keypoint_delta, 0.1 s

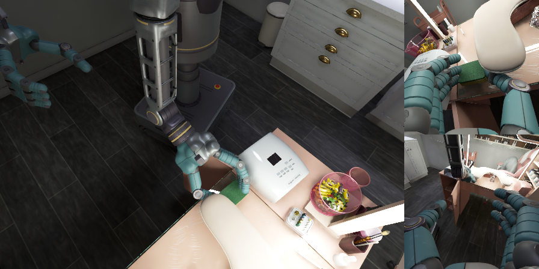R -408 519 499, 82 33 -47, -45 -14 -88, 135, tips 0 -89 232, 37 74 234, 0 74 234, -37 74 234. L 129 732 225, 66 48 -58, -75 38 -54, 62, tips 0 48 232, 37 -42 235, 0 -42 235, -37 -47 235. Camera 1534, 4 85 52, 100 -5 0

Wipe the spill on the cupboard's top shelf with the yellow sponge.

R501501500494498489506501512t500511500i500497500m500497500r500497500 L486502502502498503495502498t500498500i500500500m500500500r500505499
